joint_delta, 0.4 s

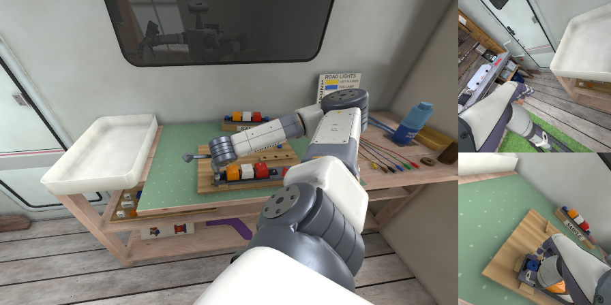R joints 40 97 -61 132 41 -74 102, 388 -468 54, 1 -1 -100, 62 -78 1, 13, tips 17 26 124, 15 63 126, 6 45 70, -10 42 62, -22 41 56. L joints 89 14 -68 86 53 -97 62, 625 2 258, 0 0 -100, -100 0 0, 96, tips 15 12 123, 21 -106 124, 4 -106 125, -13 -107 122, -28 -104 102. Torso joints 649. Base. Head -59 39. Camera 95 -73 553, 40 -67 -63, -86 -52 0

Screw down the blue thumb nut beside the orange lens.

R500500500500501500500496t483504500i516497500m500500500r500500500l500500500 B500500500
